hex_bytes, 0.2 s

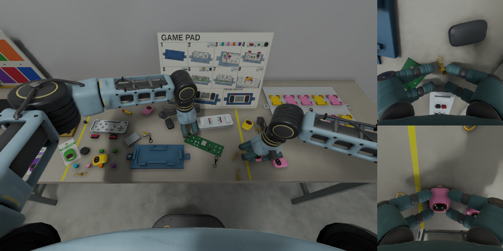R 240 546 232, 0 100 1, 100 0 6, 22, tips 19 -19 107, 19 19 107, -19 18 106, -19 -19 107. L -3 535 348, 6 100 1, -22 0 98, 17, tips 18 17 109, 19 -17 109, -19 -16 109, -19 16 109. Base. Head 0 56. Camera 1320, 0 83 56, 100 0 0

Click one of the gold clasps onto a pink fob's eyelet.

800800800800800800EF08008008008008008008008008008008008008017FC863800811810D86800800800800800800800800800800800800800800800800800
